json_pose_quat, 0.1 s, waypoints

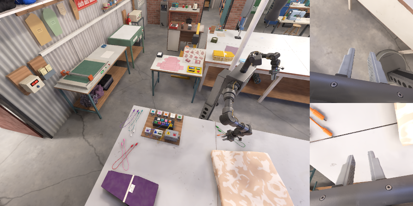R 286 -534 1028, -35 -12 -93, 48 -87 -7, 27. L 333 521 1269, 46 -26 -85, -50 -87 0, 27. Base. Camera 259 -1536 2391, -48 46 -75, 70 71 -1
{"right": {"position": [0.286, -0.534, 1.028], "rotation": [0.012, 0.949, 0.253, -0.186], "gripper": 0.027}, "left": {"position": [0.333, 0.521, 1.269], "rotation": [0.071, 0.929, -0.248, 0.266], "gripper": 0.027}, "base": [0.000, 0.000, 0.000]}

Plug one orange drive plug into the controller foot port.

{"right": {"position": [0.292, -0.443, 1.000], "rotation": [0.108, 0.872, 0.385, -0.282]}, "left": {"position": [0.335, 0.523, 1.268], "rotation": [0.073, 0.929, -0.248, 0.265]}}
